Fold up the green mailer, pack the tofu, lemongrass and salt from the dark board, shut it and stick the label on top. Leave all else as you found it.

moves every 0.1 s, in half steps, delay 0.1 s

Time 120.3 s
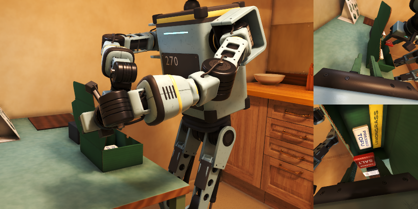C511 R460572518475588539416500446054e454502568 L455560457456544579585491552022e543523454

R500534500
R500554500
R499568498
R499572498
R499562498
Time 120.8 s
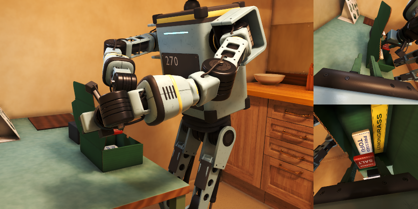C511 R460583518475588540416500447054e457509567 L455560457456544579585491552022e543523454

R500546500
R500530500500500500508
R500522500
R500518500500500500510
R500512500500500500507
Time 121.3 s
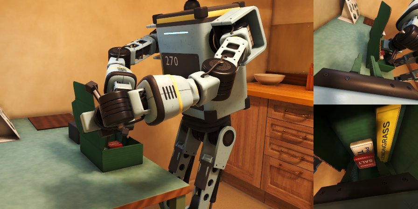C511 R460595518475588540416500446054e461516566 L455560457456544579585491552022e543523454

R500506500
hold
hold
hold
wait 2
R500488500e495486498
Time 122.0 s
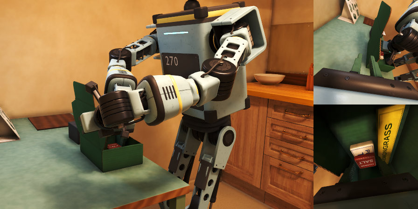C511 R460597518475588540416500446061e462518566 L455560457456544579585491552022e543523454

R500472500
R498446501
R498422501
R497410503497500499500
R493416509494502496500e456442525
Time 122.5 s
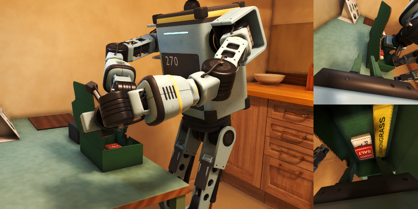C511 R460586518475588540416500446061e457510567 L455560457456544579585491552022e543523454

R483440522485502489500
R473462533475502482503
R467474540471502477500
R467476540469502478503
R469478541469502478500
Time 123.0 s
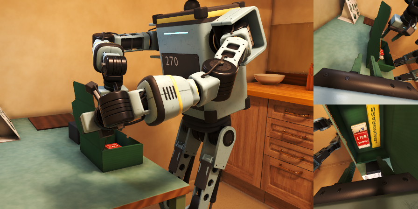C511 R454570525487596523415501447064e439500583 L455560457456544579585491552022e543523454

R469478541469502478500
R467480540469502478500
R467478540469502478500
R467478542469502478500e481506610
R469480541470502480504
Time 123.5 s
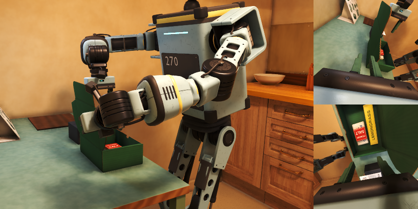C511 R445564536507600494414503448065e426501614 L455560457456544579585491552022e543523454

R467478540469502478500
R469480539469502478500
R465478532469502478500
R465480521469500478500
R465480499469502478500
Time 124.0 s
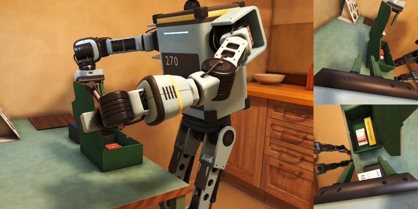C511 R437558546527590465414506449069e425505642 L455560457456544579585491552022e543523454

R465480478469502478504
R462480466469502478500
R461482464469502478500
R463482463468502481500e504528483
R465482463468502481500
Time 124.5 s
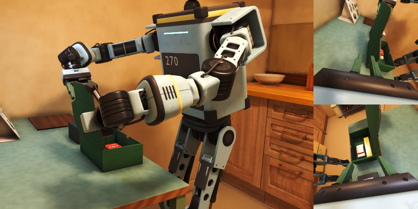C511 R426553541543569441415508448073e428512646 L455560456456544579585491552022e543523454

R468482464470502480500
R476490462475502482497
R497504456485502489500
R519518451491500495494
R531526450
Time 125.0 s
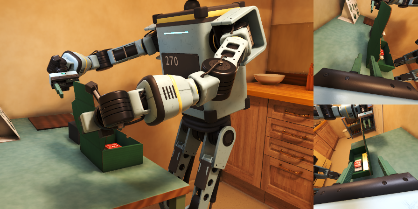C511 R420550530551545427416510447070e429521637 L455560457456544579585491552022e543523454

R532528452500502500491e502512469
R531528455e502508469
R527524461500500500478
R519514473
R510508487500500500469
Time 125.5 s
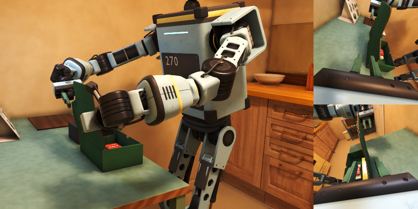C511 R428557518552543426416509447042e431525628 L455560457456544579585491552022e543523454

R504504494 L497502508
R503504497500500500480 L495504515500498500500
R503504497 L497504519
L499504518
L498502512
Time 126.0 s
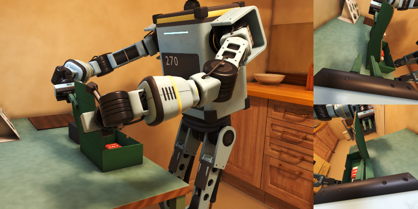C511 R430558515552543426416509447003e431526626 L454561459455544578584491553022e545524454

L497502503
hold
hold
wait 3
L499498498
hold
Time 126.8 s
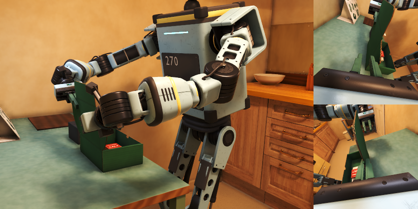C511 R430558515552543426416509447002e431526626 L454561461455544578584491553022e545525454

hold
hold
L509498507502500499506
L520498518501500497521
L526496531
L524494542500498500509
